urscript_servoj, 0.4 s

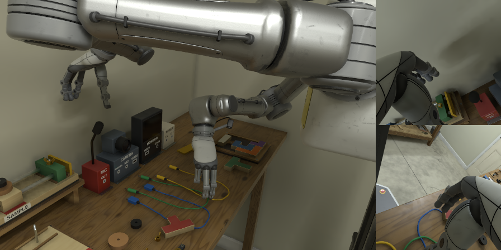R joints 25 35 -56 127 66 -77 -41, 361 -36 85, 0 -1 -100, -45 89 -1, 70, tips 12 8 134, 26 94 136, 7 94 135, -11 44 71. L joints 87 49 -89 113 51 -71 93, 680 80 329, 0 0 -100, -100 0 0, 104, tips 9 10 133, 25 -112 135, 6 -113 135, -11 -113 131. Torso joints 930. Base. Camera 107 721 621, 37 -84 -40, -91 -42 6
servoj([0.4446, 0.6104, -0.9751, 2.2114, 1.1474, -1.3461, -0.7190]) # right
rq_move(82) # right
set_thumb([0.012, 0.008, 0.134]) # right
set_index([0.026, 0.094, 0.136]) # right
set_middle([0.007, 0.094, 0.135]) # right
set_ring([-0.011, 0.044, 0.071]) # right
servoj([1.5155, 0.8592, -1.5594, 1.9767, 0.8871, -1.2433, 1.6267]) # left
rq_move(0) # left
set_thumb([0.009, 0.010, 0.133]) # left
set_index([0.025, -0.112, 0.135]) # left
set_middle([0.006, -0.113, 0.135]) # left
set_ring([-0.011, -0.113, 0.131]) # left
set_torso([0.930])
set_base([0.000, 0.000, 0.0000])

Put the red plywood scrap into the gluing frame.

servoj([0.6560, 0.3632, -1.1124, 1.9256, 1.2958, -1.4251, -0.9972]) # right
set_thumb([0.011, 0.007, 0.134]) # right
set_middle([0.007, 0.095, 0.135]) # right
set_ring([-0.011, 0.044, 0.070]) # right
servoj([1.5159, 0.8595, -1.5589, 1.9803, 0.8863, -1.2451, 1.6293]) # left
set_base([0.000, 0.000, 0.0001])
